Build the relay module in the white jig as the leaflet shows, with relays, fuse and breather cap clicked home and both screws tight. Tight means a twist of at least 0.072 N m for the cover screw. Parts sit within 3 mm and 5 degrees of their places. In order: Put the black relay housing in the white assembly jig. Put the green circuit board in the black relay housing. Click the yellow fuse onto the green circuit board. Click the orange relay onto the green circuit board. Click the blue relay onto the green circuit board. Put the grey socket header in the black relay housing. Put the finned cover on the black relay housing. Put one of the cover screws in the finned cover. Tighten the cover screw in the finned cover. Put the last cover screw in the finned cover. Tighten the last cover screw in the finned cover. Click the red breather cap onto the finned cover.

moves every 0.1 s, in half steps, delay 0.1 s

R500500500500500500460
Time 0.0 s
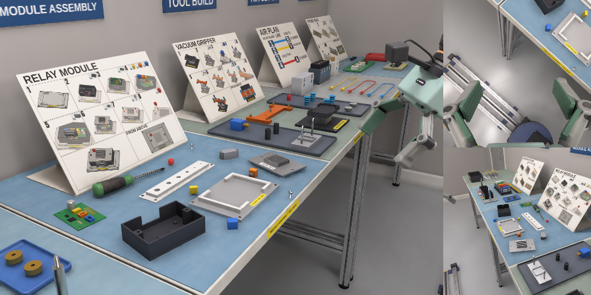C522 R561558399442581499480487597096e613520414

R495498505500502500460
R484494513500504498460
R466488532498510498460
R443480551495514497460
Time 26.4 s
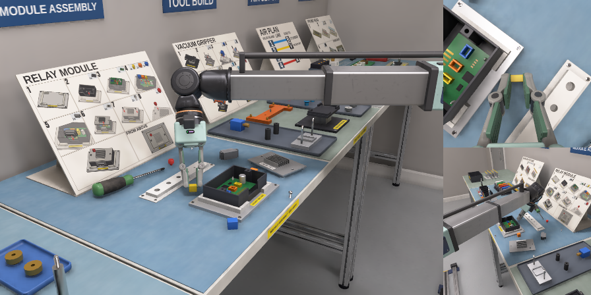C522 R482601461505587450401500489017e504552487

R552428503500542500500
R579430506500560500500
R604450509500574500500
R617478510500580500500
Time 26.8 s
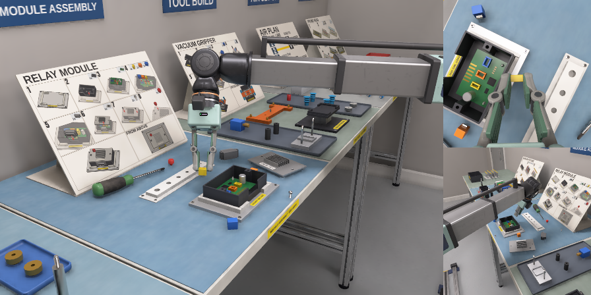C522 R493591461492587451401500517017e522543487

R606510510498572500500
R585530507498558500500
R554536505498538500500
R529532502500522500500
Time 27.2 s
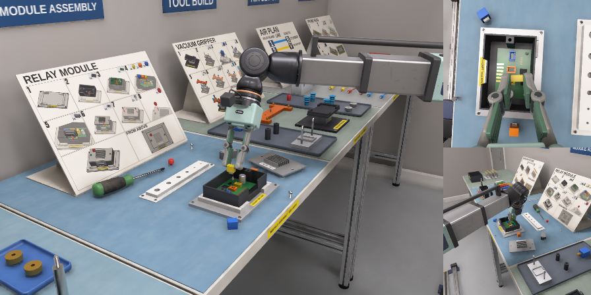C522 R507593463475586456413500549017e546545485

R513520501
hold
hold
hold
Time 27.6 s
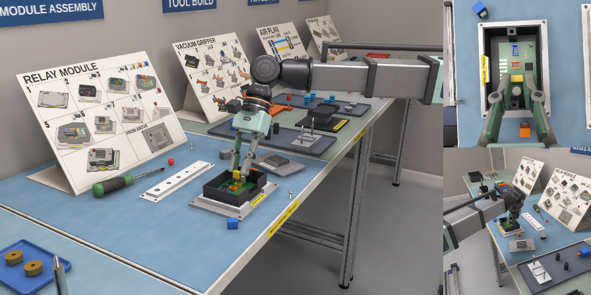C522 R509596463473587458415500553017e549547484

hold
R500502500
R500504500
R502508500
R502510500
R502514500
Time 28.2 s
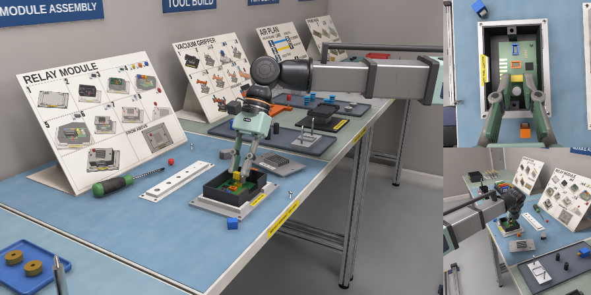C522 R509597463474587458415500553017e549548484

R500516500
R500518500
R500520500
R500522500
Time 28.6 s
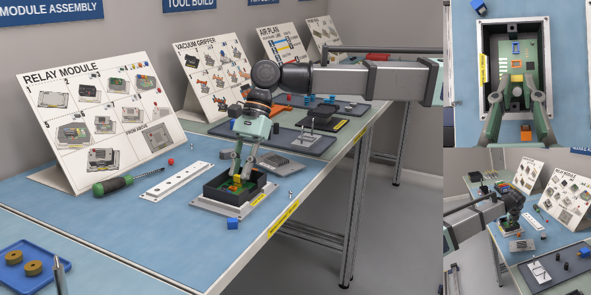C522 R509599463473586457415500553017e549550484

R500520500
R498516502
hold
hold
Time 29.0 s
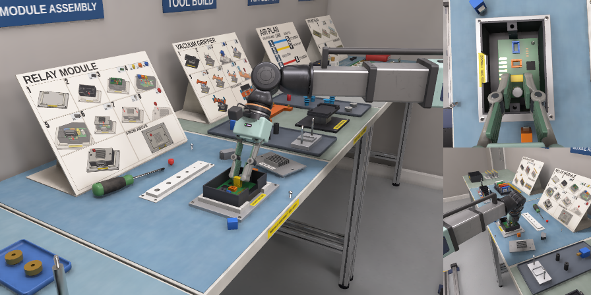C522 R509600463473586457415500553017e549551485

R498510500
R500504500
R500498500
R500494500
hold
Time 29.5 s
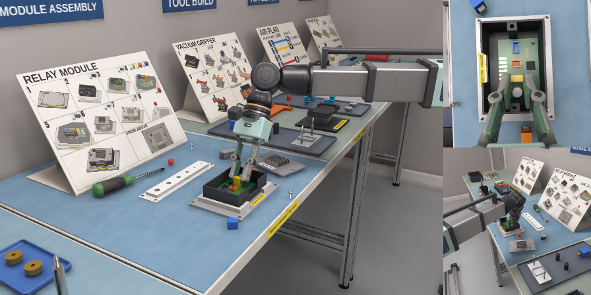C522 R509599463473587457415500553017e549550484

hold
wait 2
R500502500
R500504500
R500506500
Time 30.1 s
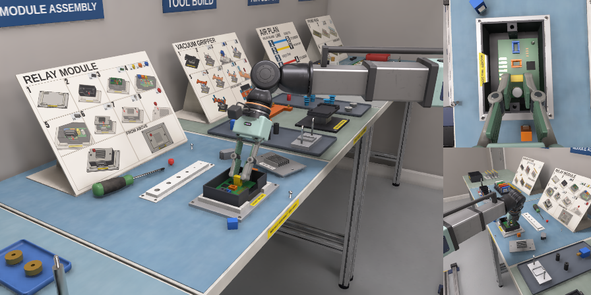C522 R509599463474587458415500553017e549550484

R500506500500498500515
R500506500500498500511
hold
R500502500500500500500
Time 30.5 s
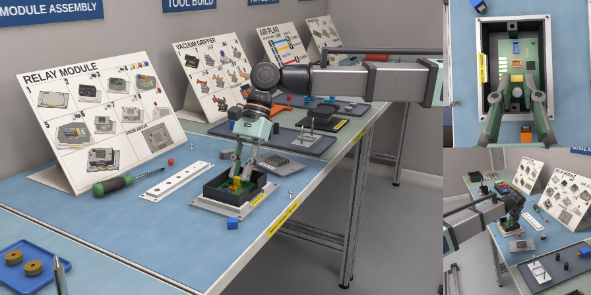C522 R509600463474587457415500553023e549551484

hold
hold
R500490500
R501478504
R508462517495500503500
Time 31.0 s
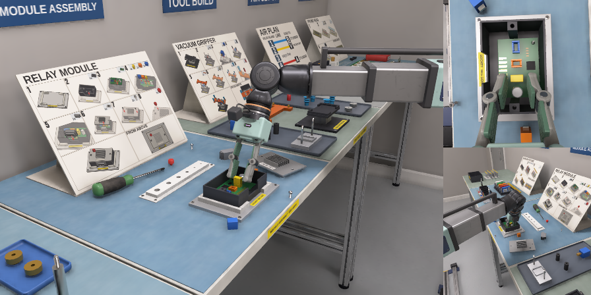C522 R509599463474587457415500553028e549550484

R516450536488502509500
R532454565477502515500
R544468591466502522500
R551496608460502525500
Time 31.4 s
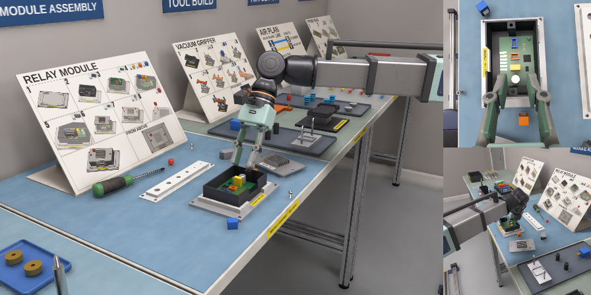C522 R513592471468580449415500553028e556547495

R549516608461502527500
R541526587468502521500
R529528561477502515500
R515520534486502509500
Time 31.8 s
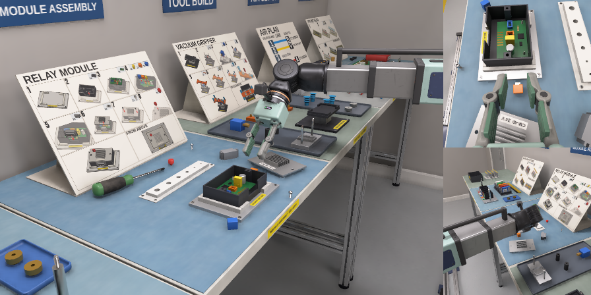C522 R520595486458564436416500554028e567557514

hold
hold
R500502502
hold
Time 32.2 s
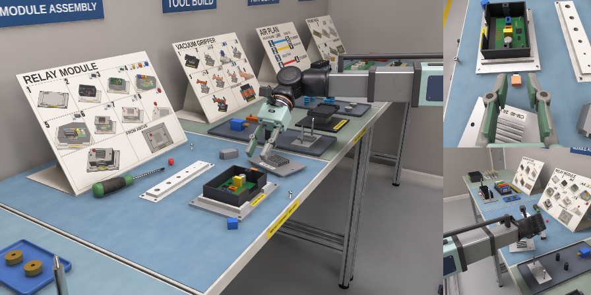C522 R521596488457561434416500555028e569560516

hold
R500506498
R497514495500498500500
R494528489
R491538488500496500500
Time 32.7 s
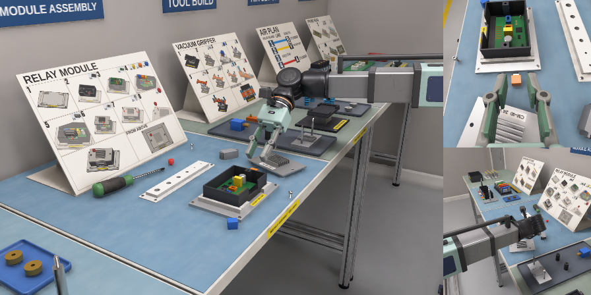C522 R521598487457561434416500554028e568561516

R491542486
R491538488
R494530491
R497520495
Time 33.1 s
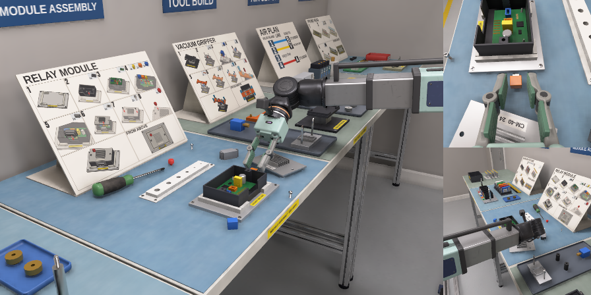C522 R519604485458561433415500553028e566566515

hold
hold
hold
R500500500500500500472
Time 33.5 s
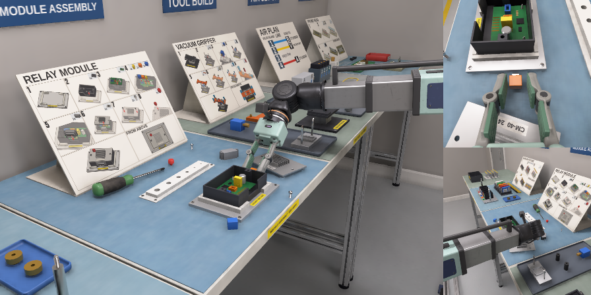C522 R519605485458561433415500553028e566568514

hold
hold
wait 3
R500492500
R500482500502500498500
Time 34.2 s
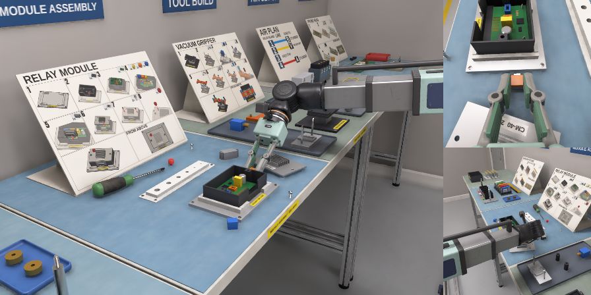C522 R519605485458561433415500553017e566568514

R496466499507500494500
R491454498512500491500
R483450497523500485500
R476452495534500478500
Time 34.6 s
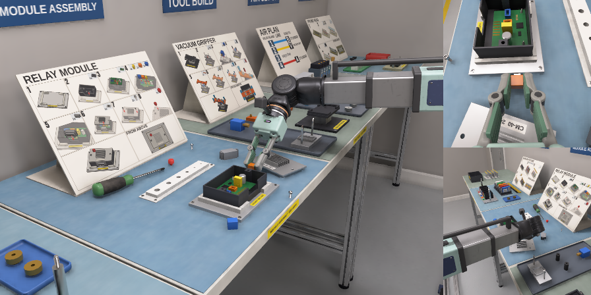C522 R518601485459564435415500553017e565563514

R468462492545498472500
R461472492551500469500
R458482493555500468500
R455488491556500466500
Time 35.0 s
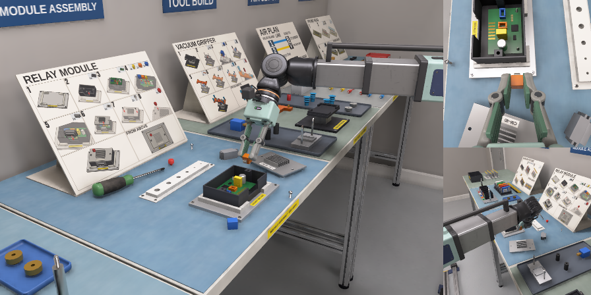C522 R514595484470581450415500553017e555549506

R455492491558500465500
R455494491558500465500
R455496491558500465500
R455498491558500465500
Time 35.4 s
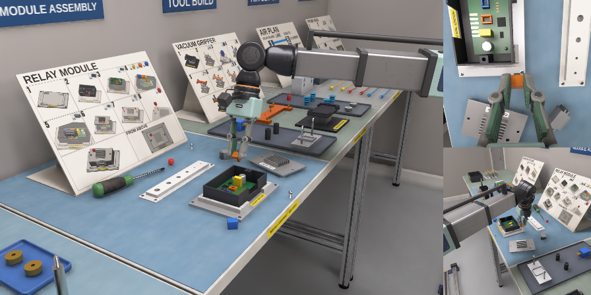C522 R507594483487597478415500553017e539540491

R455498491558500465500
R455500491558500465500
R455504491558500465500
R455508491558500463500
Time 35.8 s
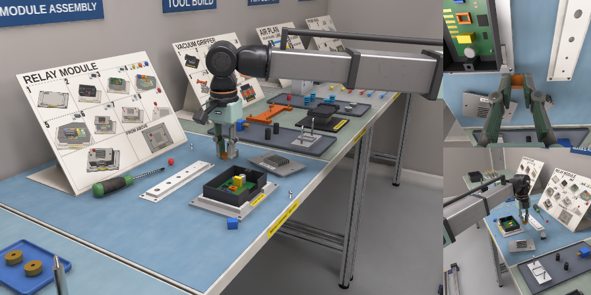C522 R499593481508599513415500552017e517540471

R457516491556500466500
R461522492553500468500
R468530492544500474500
R476536495534500478500
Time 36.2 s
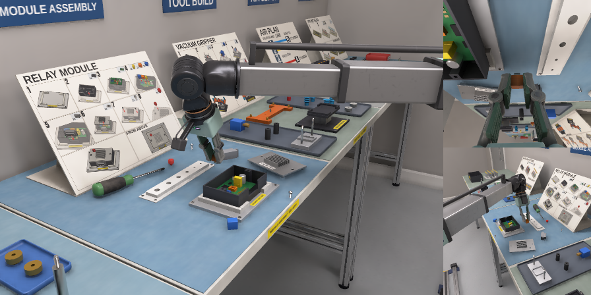C522 R493595480524589539415500553017e505546460

R485534495521500485500
R491528498512500491500
hold
R498508500
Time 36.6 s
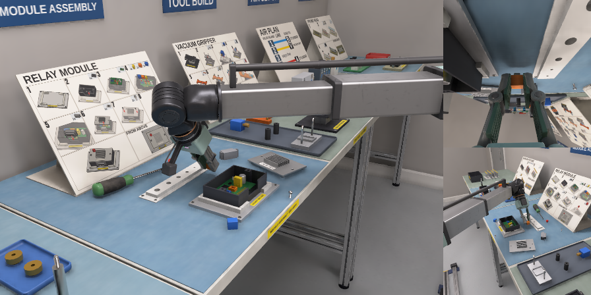C522 R490601479532579551415500553017e497555452

hold
R500502500
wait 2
R500502500
R500504500
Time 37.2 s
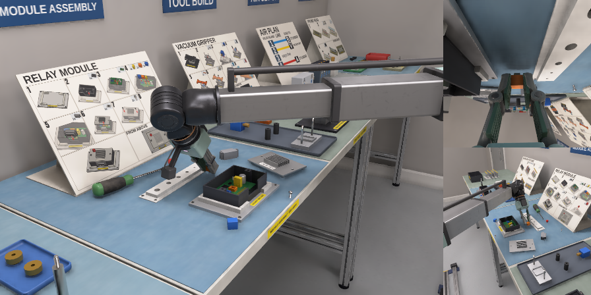C522 R490602479532579552415500553017e496556452

R500510500
R500512500
R500516500
R500514500
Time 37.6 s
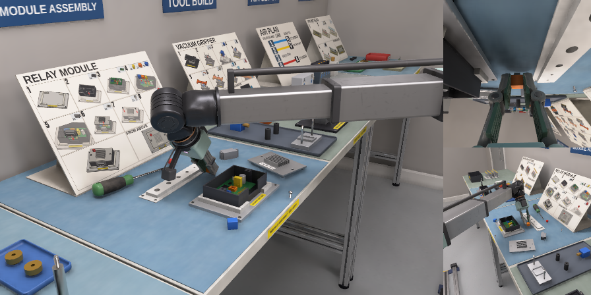C522 R490603479532579552415500553017e496558452

R500512500
R500510500500502500515
hold
hold
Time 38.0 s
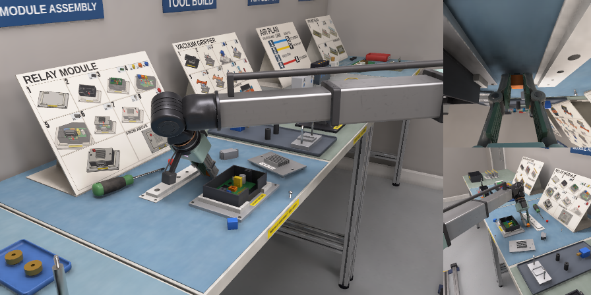C522 R490605479533579552415500553017e496559452

hold
hold
hold
R500492500
R500482500498500502500
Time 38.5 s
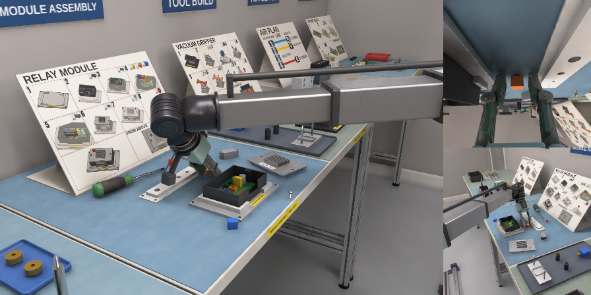C522 R490605479533579552415500553032e496560452

R500470500491500506500
R500462500484500512500
R500462502471500518500
R503464504460500525500
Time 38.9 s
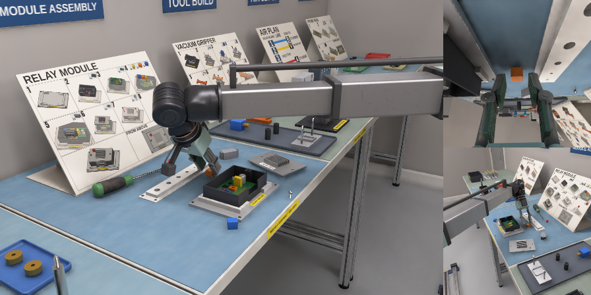C522 R490601479530583548415500553032e497555453

R503468505451500531500
R505474505446500534504
R506476507444500536500
R506480509442500537500
